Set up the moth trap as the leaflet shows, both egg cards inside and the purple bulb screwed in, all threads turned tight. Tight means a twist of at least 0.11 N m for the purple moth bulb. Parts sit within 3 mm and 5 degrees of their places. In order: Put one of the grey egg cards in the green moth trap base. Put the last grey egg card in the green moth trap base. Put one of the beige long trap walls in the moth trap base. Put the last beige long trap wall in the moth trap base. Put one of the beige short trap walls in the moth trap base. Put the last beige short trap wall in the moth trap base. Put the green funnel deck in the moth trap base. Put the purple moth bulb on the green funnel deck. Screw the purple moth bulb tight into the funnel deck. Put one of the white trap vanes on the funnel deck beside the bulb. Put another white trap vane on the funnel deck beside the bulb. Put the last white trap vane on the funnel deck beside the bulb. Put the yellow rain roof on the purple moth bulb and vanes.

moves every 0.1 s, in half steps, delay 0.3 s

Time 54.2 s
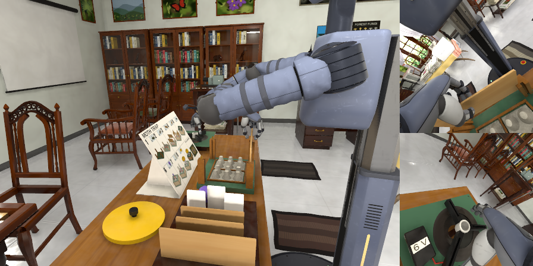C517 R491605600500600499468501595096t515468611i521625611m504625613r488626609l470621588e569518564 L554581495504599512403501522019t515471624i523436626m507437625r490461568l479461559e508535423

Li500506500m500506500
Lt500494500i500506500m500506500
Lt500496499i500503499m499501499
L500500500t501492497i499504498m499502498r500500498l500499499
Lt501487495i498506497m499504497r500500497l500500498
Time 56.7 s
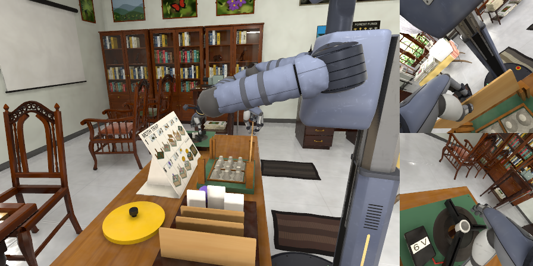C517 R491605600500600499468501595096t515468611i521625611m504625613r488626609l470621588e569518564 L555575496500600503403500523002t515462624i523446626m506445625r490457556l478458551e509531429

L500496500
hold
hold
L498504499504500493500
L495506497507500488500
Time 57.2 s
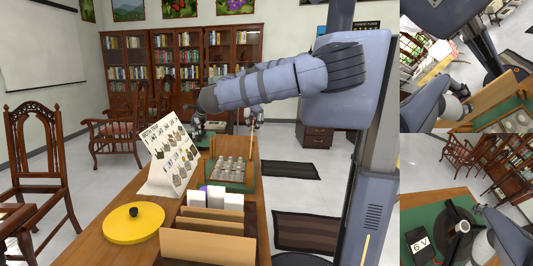C517 R491605600500600499468501595096t515468611i521625611m504625613r488626609l470621588e569518564 L555572496499600500403499523002t515462624i523446626m506445625r490457556l478458551e509529431

L495504497
hold
hold
hold
hold
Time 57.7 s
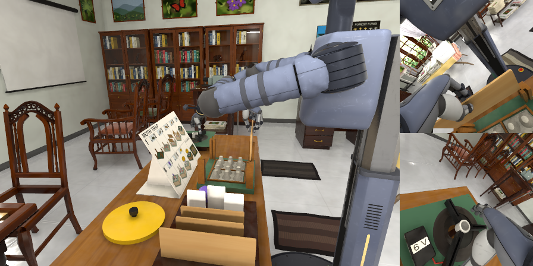C517 R491605600500600499468501595096t515468611i521625611m504625613r488626609l470621588e569518564 L554573496505600503403504523002t515462624i523446626m506445625r490457556l478458551e509531429

hold
L498502499
L500506500501498498500
L501510498t500489496i499508497
L501508498
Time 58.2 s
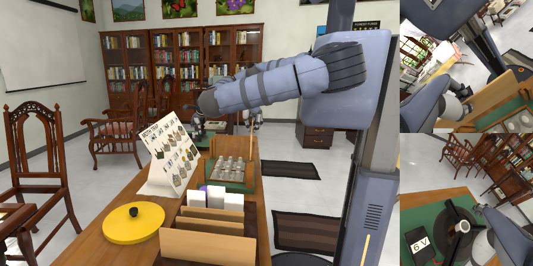C517 R491605600500600499468501595096t515468611i521625611m504625613r488626609l470621588e569518564 L554573496505600503403504523002t515462624i523446626m506445625r490457556l478458551e509531429

L500508500
L500508500
L500508500
L500508500
L500508500e498496499
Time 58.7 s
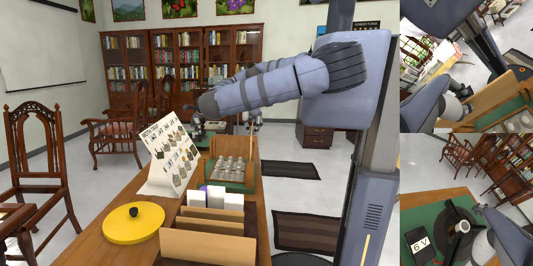C517 R491605600500600499468501595096t515468611i521625611m504625613r488626609l470621588e569518564 L554576496505600504403504522002t515462624i524446626m506445625r490457556l478458551e509533428

L501506498
hold
hold
hold
L500506500
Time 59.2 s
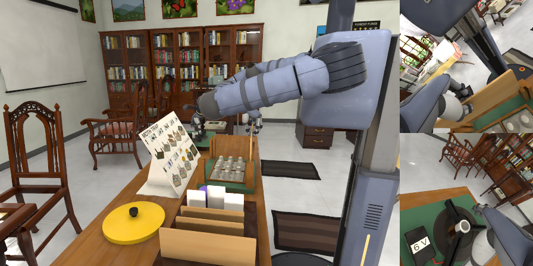C517 R491605600500600499468501595096t515468611i521625611m504625613r488626609l470621588e569518564 L554578496505600504403504522002t515462624i524446626m506445625r490457556l478458551e509533428

L500516500
L500526500502500501500
L500534500
L500544500
L500550500
L500554500
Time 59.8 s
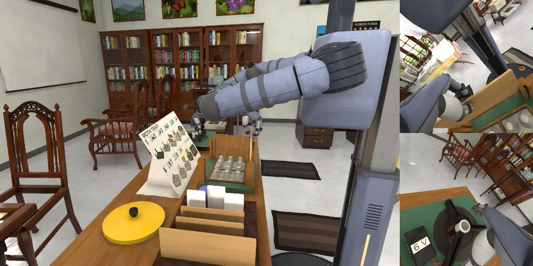C517 R491605600500600499468501595096t515468611i521625611m504625613r488626609l470621588e569518564 L554581496505600504403504522002t515462624i524446626m506445625r490457556l478458551e510535428

L501554498t500488496i497509497m500503499
L501550498
L500542500e507514499
L500530500e504506502
L500516500
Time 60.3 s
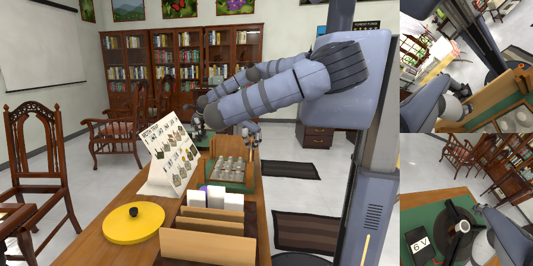C517 R491605600500600499468501595096t515468611i521625611m504625613r488626609l470621588e569518564 L554595496505600504403504522002t515462624i524446626m506445625r490457556l478458551e513542427

L500506500
hold
hold
Lt501491497i499506497
Lt500497499i500502499m500501499
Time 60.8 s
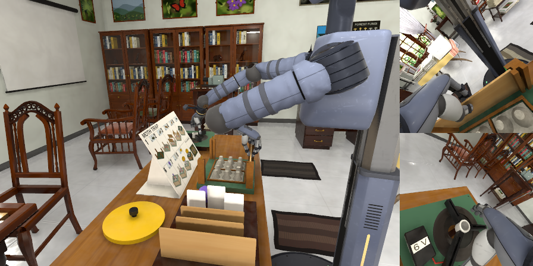C517 R491605599500600499468501595096t515468611i521625611m504625613r488626609l470621588e570518564 L554602496505600505403504522002t514462624i523446626m506445625r490457556l478458551e514544428

Lt500501500i500499500m500499500
L498498499t500502500i500498500m500498500
L498484499t500503500i500497500m500496500
L497466496t500504500i500496500m500496500
L493452480500492500500t500506500i499491500m500493500r500502504l500502504
L484444459500484500500i500493500m500495500r500501504l500501503
L471450433498476499500i500496500r500502507l501502505
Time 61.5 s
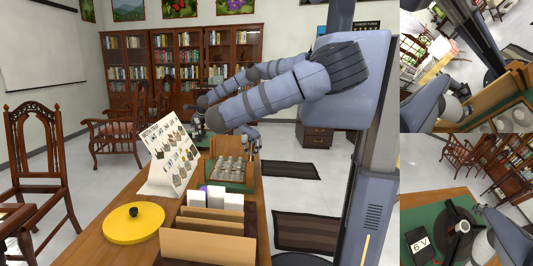C517 R491605600500600499468501595096t515468611i521625611m504625613r488626609l470621588e570518564 L554600496505600504403504522008t514465624i524443626m506442625r490457556l478458551e514544428

L461460414498470499500l501500503e463480388
L457476403498466499500t501500500r500501505l500500503e472482373
L457488403498464499500r500500502l500500502e487488367
L458496402498464499500r500500502e500490363
L458500402498464499500l500500501e513486365
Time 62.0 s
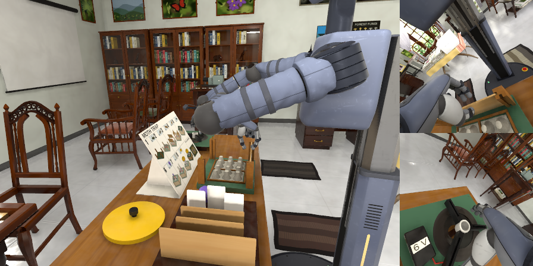C517 R491605600500600499468501595096t515468611i521625611m504625613r488626609l470621588e570518564 L547587480504600505400503502019t514470624i524436626m506436625r490460563l479460556e506539409

L458500402496464498500l500500501e523482367
L457500401496464500500e534476372
L457502401497464501500e545470374
L456500402498462499500
L457500403498464499500l501501501
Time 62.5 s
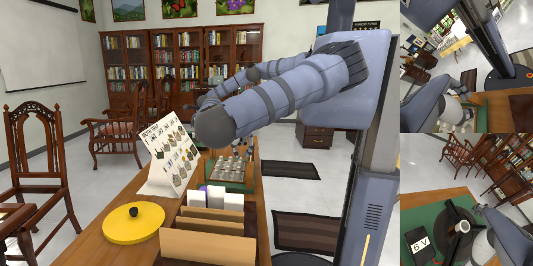C517 R491605600500600499468501595096t515468611i521625611m504625613r488626609l470621588e569518564 L536586453503600504406504467019t515470624i524436626m506436625r490460566l478460559e507534372

L458500402497464501500
L457500401497464501500
L457500401498464499500
L456500402496464498500
L456500402496464500500
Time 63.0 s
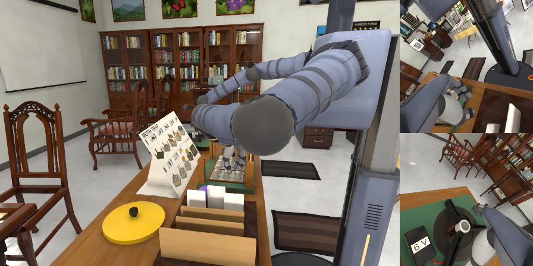C517 R491605600500600499468501595096t515468611i521625611m504625613r488626609l470621588e569518564 L524586426501600504423503437019t515470624i524436626m506436625r490460566l479461560e523525340

L457500403497464501500
L457504403497464501500
L457512403497464501500
L460522407497466501500
L462534415498468499500
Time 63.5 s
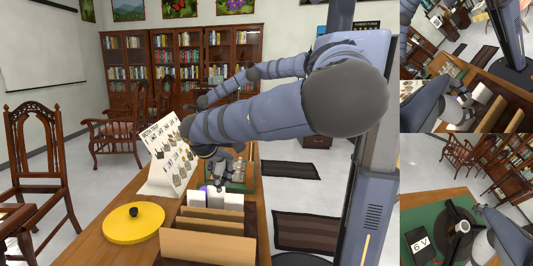C517 R491605600500600499468501595096t515468611i521625611m504625613r488626609l470621588e569518564 L512586399501600502449502414019t515470624i524436626m506436625r490460566l479461560e542513324

L466542424498472499500
L475534443499480502500
L485522464499486502500
L493510484
hold
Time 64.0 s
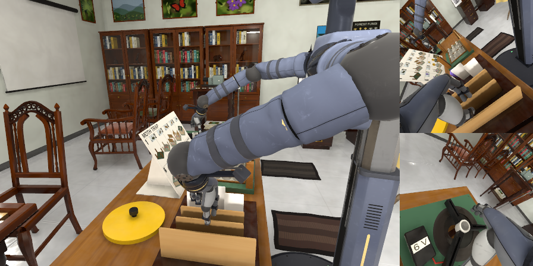C517 R491605599500600499468501595096t515468611i521625611m504625613r488626609l470621588e570518564 L502595375501600501476501403019t515470624i524436626m506436625r490460566l479461560e551506319

hold
hold
hold
L502512501
L502524501
L502534501
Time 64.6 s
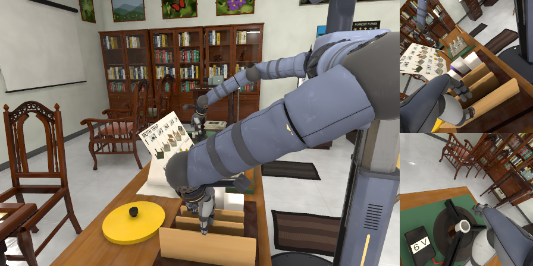C517 R491605600500600499468501595096t515468611i521625611m504625613r488626609l470621588e569518564 L500596372500600500481500402019t515470624i524436626m506436625r490460566l479461560e551506319

L500538500t500496500i500505500m500504500
L500532500t500495500i500506500m500505500
L500522500t500495500i500507499m500505500
L500510500t500496500i500507499m500505500
Lt500496500i500506500m500505500
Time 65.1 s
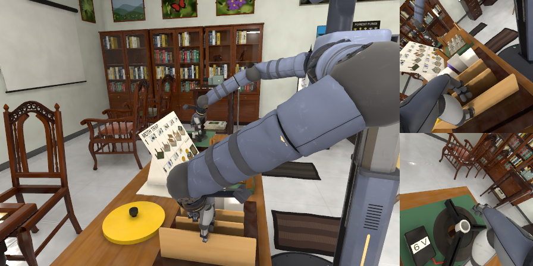C517 R491605600500600499468501595096t515468611i521625611m504625613r488626609l470621588e569518564 L500603372500600500480500402018t515469624i524437626m506437625r490460566l479461560e548509320

Lt500496500m500505500
Lt499500500i500499500m500505500
Lt500497499i499503499m500501499
Lt501492497i499505498m500502498r500500498l500499498
Lt501487496i499507498m500503498r500500497l500500497
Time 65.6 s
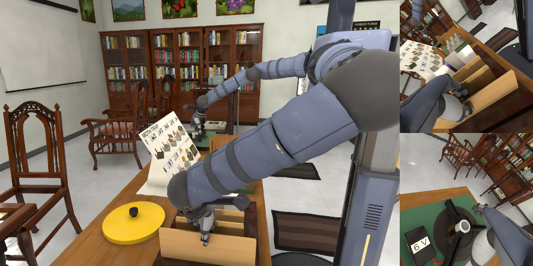C517 R491605600500600499468501595096t515468611i521625611m504625613r488626609l470621588e569518564 L500606372500600500480500402004t515464625i524446626m506445626r490460566l479461560e547510321

Lt501487496m500505498l501500497
Lr500500497l501500497
Lr500500497
L502498501i498507497m499505497r500500497l500500498
L502488501r500500497l500500498
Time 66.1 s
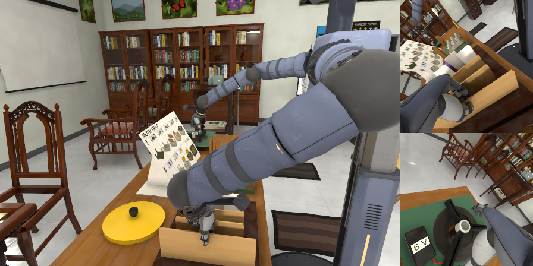C517 R491605600500600499468501595096t515468611i521625611m504625613r488626609l470621588e569518564 L500606372500600500481500402002t515463624i524446626m507446625r490460563l479461557e547510321

L500474500
L499454502r500499497l500499498
L502436505498498499500
L501418519500494500500
L503408531500490500500r499499499l500499499e533478486
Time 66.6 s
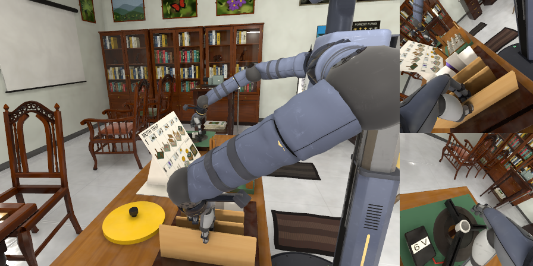C517 R491605599500600499468501595096t515468611i521625611m504625613r488626609l470621588e569518564 L500604372500600500480500402002t515463624i524447625m506446625r491460559l479461554e548509320

L502402538500488500500
L501402539500488500500
L502406542501486498500r500499499l500499499
L503412545501484498500
L502424554500482500500
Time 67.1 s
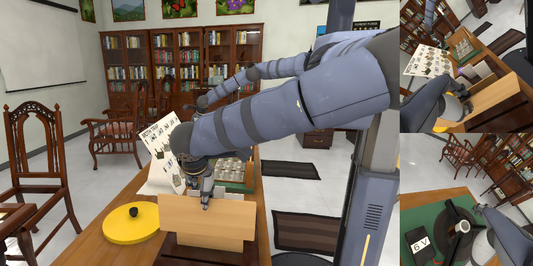C517 R491605600500600499468501595096t515468611i521625611m504625613r488626609l470621588e569518564 L501581378499600500487500401002t515463624i524447625m506446625r490459557l478459552e556503318

L503440565500480500500
L503460577500476500500
L504476589501472498500
L505488599501468498500
L505496603500466500500
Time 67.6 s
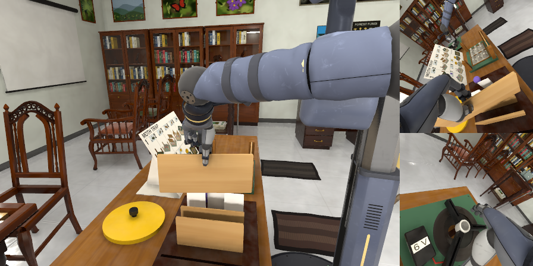C517 R491605599500600499468501595096t515468611i521625611m504625613r488626609l470621588e569518564 L501559392500600499503499400002t515463624i524447625m506446625r490458556l478458551e558501317

L506498606502464501500
L506498606502464501500
L506500606502464501500e407544565
L504500605500464500500e402542583
L504498605500466500500e403544602
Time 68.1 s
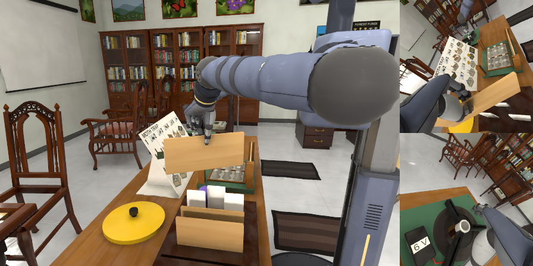C517 R491605600500600499468501595096t515468611i521625611m504625613r488626609l470621588e569518564 L502556419500600499532499405002t515463624i524447625m506446625r490458556l478458551e541510324

L506500606500466500500
L506500604500464500500
L506498604500464500500
L506500604500466500500
L504500605501466503500
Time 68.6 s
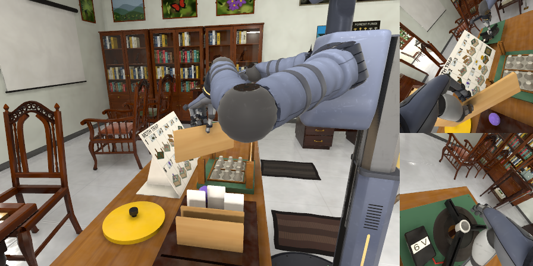C517 R491605600500600499468501595096t515468611i521625611m504625613r488626609l470621588e570518564 L503556448501600500560499420002t515463624i524447625m506446625r490458556l478458551e515522348

L506500604499466502500t503488496m500505498r500499500
L507502602500466500500e487500639
L506510597500468500500e499500625
L504522589499470502500e510506611
L504534580502474501500e514500595
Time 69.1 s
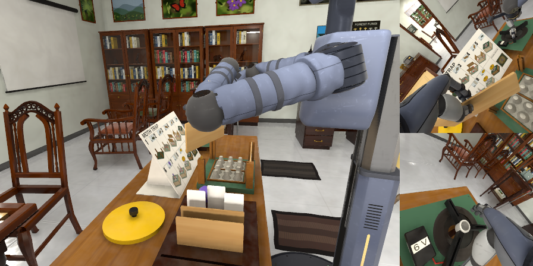C517 R491605600500600499468501595096t515468611i521625611m504625613r488626609l470621588e570518564 L504556476501600500583499444002t515463624i524447625m506446625r490458556l478458551e502528387

L504542571502478501500e514492578
L502542558500482500500e516496566
L503536548500484500500
L503526531502490501500
L502516517502494501500
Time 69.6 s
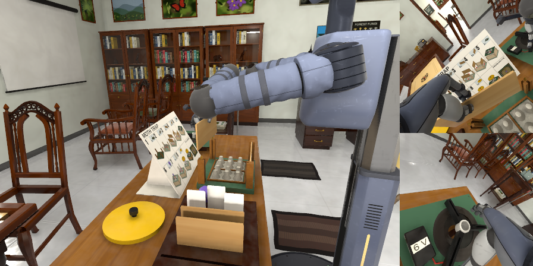C517 R491605600500600499468501595096t515468611i521625611m504625613r488626609l470621588e569518564 L505563500500600500595499468002t516463624i524447625m507446625r490457556l478458551e503528416

L499508506
hold
hold
hold
L503506499501496503500
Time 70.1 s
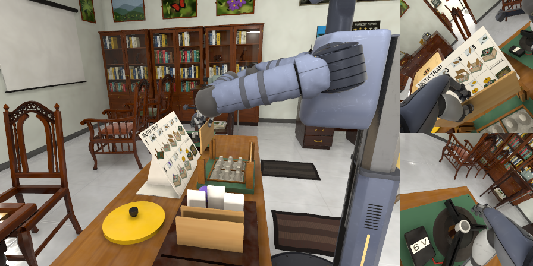C517 R491605600500600499468501595096t515468611i521625611m504625613r488626609l470621588e570518564 L505570508500600500597500477002t516463624i524447625m507446625r490457556l478458551e507530425

L503514499502492505500
L503516499
L500512500499498502500
L500508500
hold
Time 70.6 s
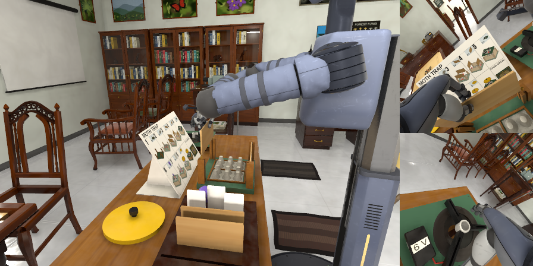C517 R491605600500600499468501595096t515468611i521625611m504625613r488626609l470621588e569518564 L505572508498600501598502480002t516463624i524447625m507446625r490457556l478458551e507531425

hold
hold
L501500498
L500504500
L500508500500502500500
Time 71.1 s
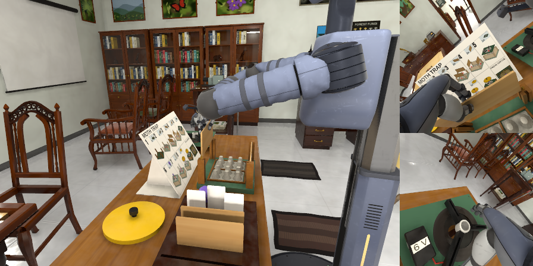C517 R491605600500600499468501595096t515468611i521625611m504625613r488626609l470621588e569518564 L505574508498600500598502481002t516463624i524447625m507446625r490457556l478458551e508532426

L500508500
L501508498
L501508498
L500508500
L500508500
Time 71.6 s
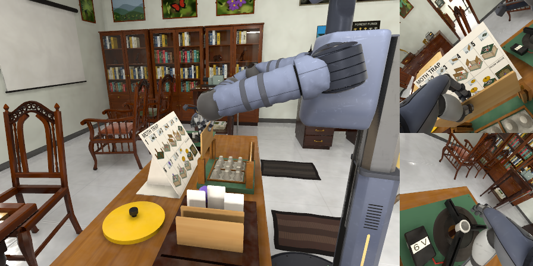C517 R491605600500600499468501595096t515468611i521625611m504625613r488626609l470621588e569518564 L506575508498600500598502480002t516463624i524447625m507446625r490457556l478458551e508533425

L500506500
L500506500
hold
hold
hold
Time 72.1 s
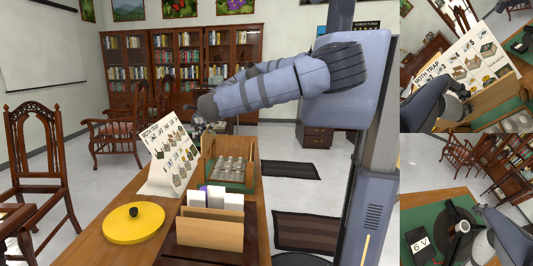C517 R491605600500600499468501595096t515468611i521625611m504625613r488626609l470621588e569518564 L505578508498600500598502480002t516463624i524447625m507446625r490457556l478458551e508534425

L501508498
L501516498
L500526500
L500532500
L500542500e506514501
L500552500e507518499
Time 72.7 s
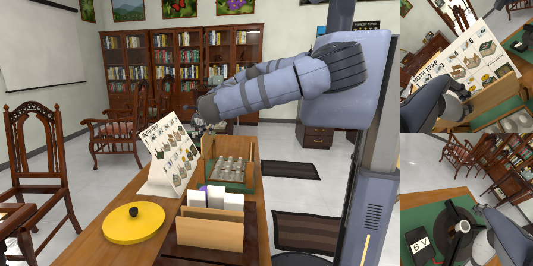C517 R491605600500600499468501595096t515468611i521625611m504625613r488626609l470621588e569518564 L506580508498600500598502480002t516463624i524447625m507446625r490457556l478458551e509535425

L500556500e510522499
L501554498
L503550499
L500542500
L500530500
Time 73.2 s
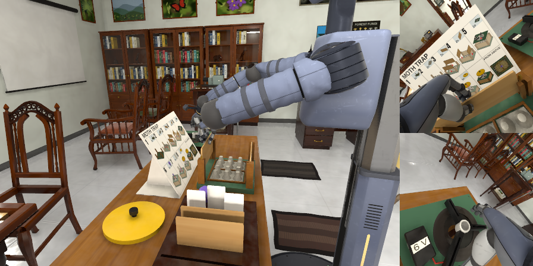C517 R491605600500600499468501595096t515468611i521625611m504625613r488626609l470621588e569518564 L505592508498600500598502480002t516463624i524447625m507446625r490457556l478458551e511540425

L501516498
L501506498
hold
hold
L500502500t501491497i499505498m499504498
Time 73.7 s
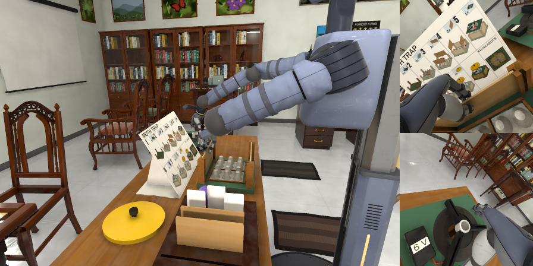C517 R491605600500600499468501595096t515468611i521625611m504625613r488626609l470621588e569518564 L505602508498600500598502480002t516463624i524447625m507446625r490457556l478458551e513545424

Lt500497499i500502499m500501499
Lt500501500i500499500m500499500
L500498500t500502500i500498500m500498500
L500486500t500503500i500497500m500497500
L500470496t500504500i500496500m500496500
L499456481500506500500t500506500i500492500m500492500r500502503l500502504e479476479
L499448461498514499500t500504500m500494500r500502506l500501503e469470458
L498452433498524499500r500502506l501502506e463470422
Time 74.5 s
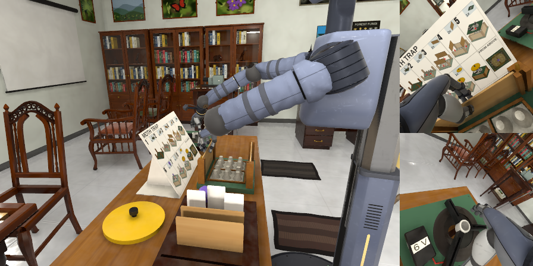C517 R491605600500600499468501595096t515468611i521625611m504625613r488626609l470621588e569518564 L505600508498600500598502480008t515466624i524444625m507443625r490457556l478458551e513545424

L496462411500532500500r500500502l500500503e463472393
L497468402500534500500i499499500r500500502l500500503e469470378
L498468401498534499500r500501503l500500502e480466375
L497470402498536499500e491462372
L497476402499536497500r500500502e505462368
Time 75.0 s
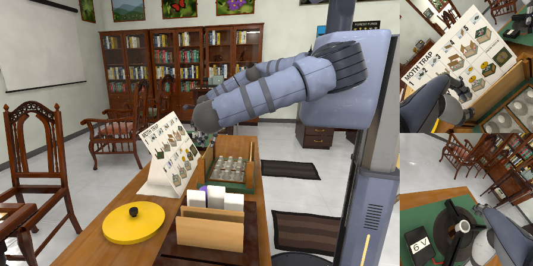C517 R491605600500600499468501595096t515468611i521625611m504625613r488626609l470621588e569518564 L505589492497600500592503461019t515470624i524436625m507436625r490459562l478460556e505537408

L499484403499536497500r500500502l501500501e518464368
L497488402498536499500e530462371
L497494402498536499500l500501501e542460375
L497498402501534498500e556460378
L497500402501534498500
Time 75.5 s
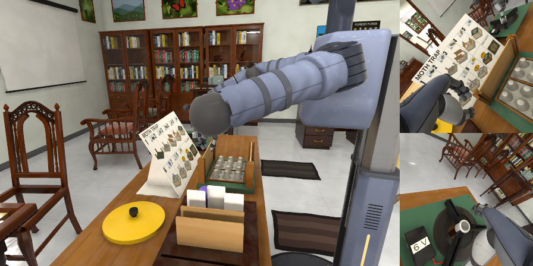C517 R491605600500600499468501595096t515468611i521625611m504625613r488626609l470621588e569518564 L505582465498600500573502432020t515471624i523436625m507436625r490460566l479460559e504528373

L497500402498536499500
L498502401498536499500
L497502402498536499500
L496508404498536499500
L496516404500536500500
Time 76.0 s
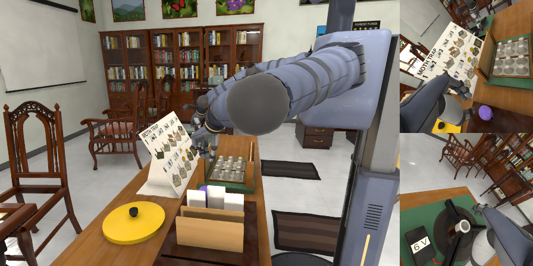C517 R491605599500600499468501595096t515468611i521625611m504625613r488626609l470621588e569518564 L504581438498600500547501412020t515471624i523436625m507436625r490460566l478461560e520517341

L496524404500536500500
L498530405498536499500
L498536405499536497500
L497538407501536498500
L499536410500534500500
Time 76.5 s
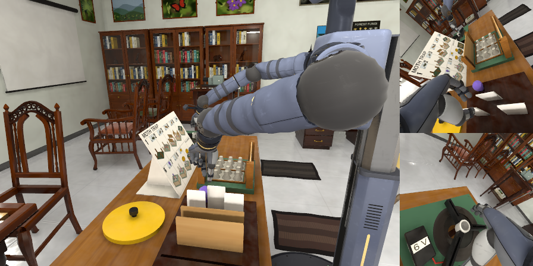C517 R491605600500600499468501595096t515468611i521625611m504625613r488626609l470621588e569518564 L503586412499600500516500401020t515471624i523436625m507436625r490460566l478461560e541510324

L499532419498532499500
L499524440498524499500
L498516462500514500500
L501508482
L500502496497502501500
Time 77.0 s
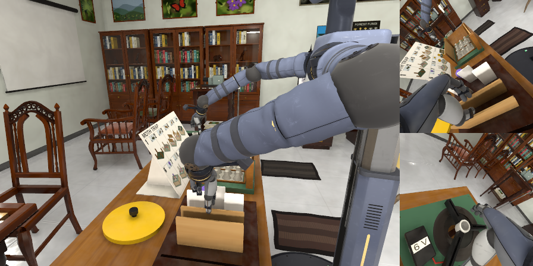C517 R491605599500600499468501595096t515468611i521625611m504625613r488626609l470621588e569518564 L503595388500600500486500401020t515471624i523436625m507436625r490460566l478461560e549509320

hold
L499500502500502500500
L500500500
hold
L500502500
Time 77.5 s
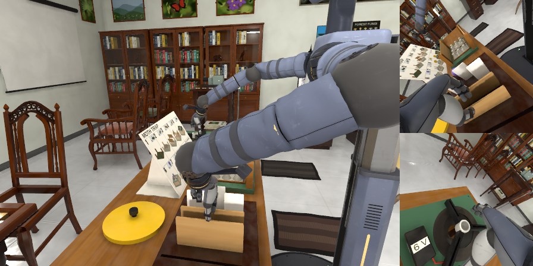C517 R491605600500600499468501595096t515468611i521625611m504625613r488626609l470621588e569518564 L503596384499600500481500402020t515471624i523436625m507436625r490460566l478461560e549509320

L502510501
L502522501
L500534500
L500540500t500496500i500504500m500504500
L500532500t500495500i500505500m500505500
L501520498t500495500i500505500m500505500
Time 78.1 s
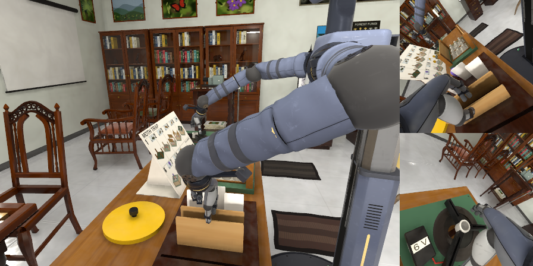C517 R491605600500600499468501595096t515468611i521625611m504625613r488626609l470621588e569518564 L503599385500600500481500402020t515471624i523436625m507436625r490460566l478461560e548509321

L502510501t500495500i500505500m500505500
Lt499495500i500505500m500505500
L500500500t499495500i500505500m500505500
Lt500499500i500506500
Lt500497499i500502499m499502499
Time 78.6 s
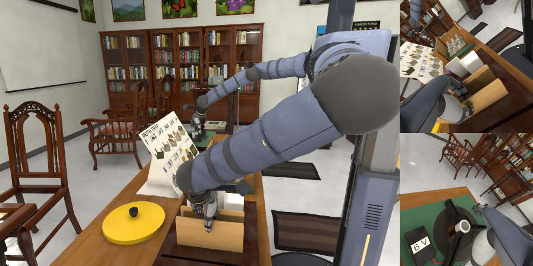C517 R491605600500600499468501595096t515468611i521625611m504625613r488626609l470621588e569518564 L503606385500600500481500402008t516465625i523442626m507442625r490460566l478461560e544511322

Lt501491497i499503498m499503498r500499498l501500499
Lt501486495i499503497m499504497r500500497l501500497
Li499505498r500500497
Lm500505498r500500497l501500497
Lr500500497l501499497
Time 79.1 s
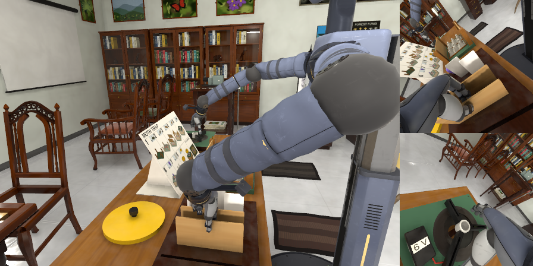C517 R491605600500600499468501595096t515468611i521625611m504625613r488626609l470621588e569518564 L503606384500600500481500402003t515463625i524446626m506445625r490460566l478461559e544511322

L500496500m500506498r500500497
L500486500m499506497r500500497l500500498
L500474500i498506498r500500497l500500498
L501452503
L503432506
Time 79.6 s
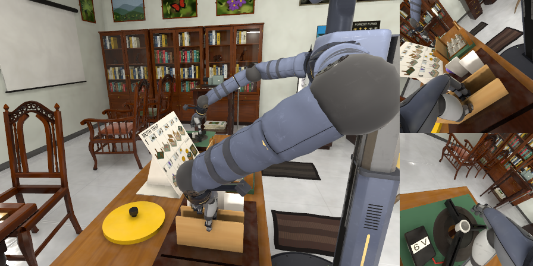C517 R491605600500600499468501595096t515468611i521625611m504625613r488626609l470621588e569518564 L503606385500600500481500402002t515462624i524445625m507445625r491460561l479460555e544511322

L505414516r499499498l500499499
L507404529
L509404537
L511410543r500498499l500499499
L512424552
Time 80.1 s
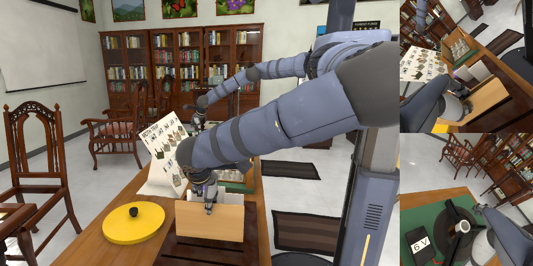C517 R491605599500600499468501595096t515468611i521625611m504625613r488626609l470621588e569518564 L503591386499600500481500402002t515462624i523445626m506445625r490460558l479460552e551508319

L514440565501502498500
L517462580
L520480591
L523490599e432508533
L525496603500502500500e423504544
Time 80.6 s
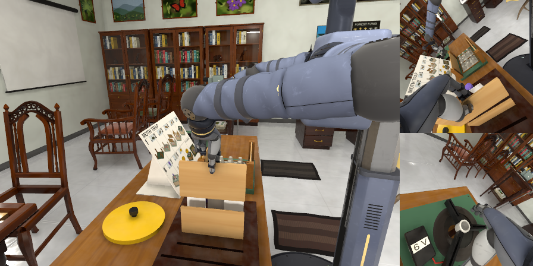C517 R491605599500600499468501595096t515468611i521625611m504625613r488626609l470621588e569518564 L507569399500600500480500402002t515462624i523445626m506445625r490458556l478458551e551507319

L526500606e417504555
L526500606e417502564
L526498606
L525498603
L525500603502502501500
